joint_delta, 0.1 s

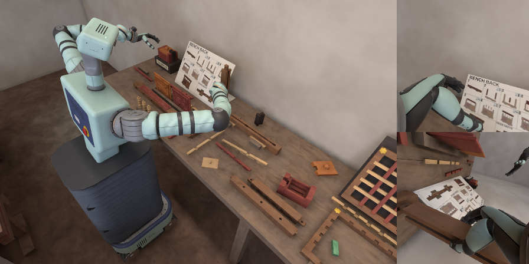R joints 85 57 -83 90 51 -15 -19, 680 -116 199, 85 -1 -52, 2 100 1, 28, tips 14 19 104, 20 60 105, 5 60 105. L joints 45 108 -34 120 73 -31 121, 542 332 341, 47 -67 -57, -82 -57 0, 70, tips 13 2 105, 20 -81 105, 5 -81 105. Torso joints 214. Base. Camera -159 -858 1001, 45 52 -72, 75 -66 0

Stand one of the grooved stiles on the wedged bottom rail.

R493497505498493500501485t500519495i499489497m499489496 L500501500500499501500499t500500500i500501500m500500500
